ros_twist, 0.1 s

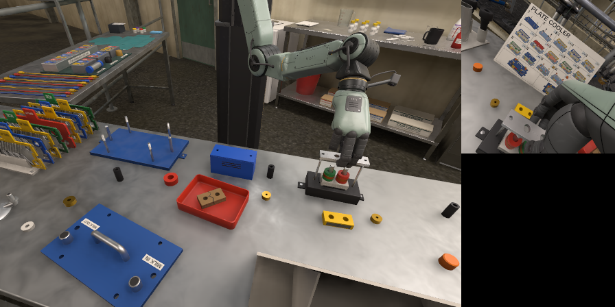R 544 390 138, 0 3 -100, 100 -7 0, 28, tips 20 29 149, 31 75 151, 8 77 150, -13 51 68. Camera 1079 192 518, -77 -16 -62, -21 98 2

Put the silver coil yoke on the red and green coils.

twist: {linear: {x: -0.005, y: -0.002, z: -0.014}, angular: {x: 0.00, y: 0.00, z: 0.00}}
gripper: {position: 0.013}
thumb: {thumb_x: 0.000, thumb_y: 0.000, thumb_z: 0.000}
index: {index_x: 0.000, index_y: 0.000, index_z: 0.000}
middle: {middle_x: 0.000, middle_y: 0.000, middle_z: 0.000}
ring: {ring_x: 0.000, ring_y: 0.000, ring_z: 0.000}
